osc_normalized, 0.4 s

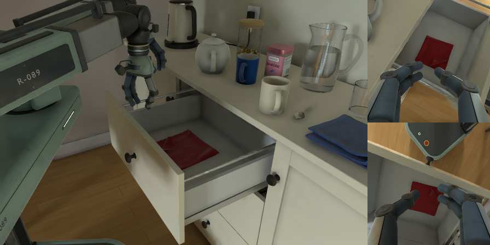R 338 251 844, -2 -5 -100, -80 61 -1, 34, tips 0 -26 146, 12 25 146, -12 25 146. L 379 472 879, 42 -31 -85, -60 -80 0, 21, tips 0 20 145, 12 -19 147, -12 -19 147. Camera 436 -549 1225, 3 87 -50, 100 -4 0

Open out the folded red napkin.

[0.195, 0.229, -0.325, 0.041, 0.011, 0.218, 0.47, 0.000, 0.000, 0.000, 0.000, 0.000, 0.000, 0.000, 0.000, 0.000, -0.058, -0.031, -0.036, -0.057, -0.177, -0.212, 0.65, 0.000, 0.000, 0.000, 0.000, 0.000, 0.000, 0.000, 0.000, 0.000]
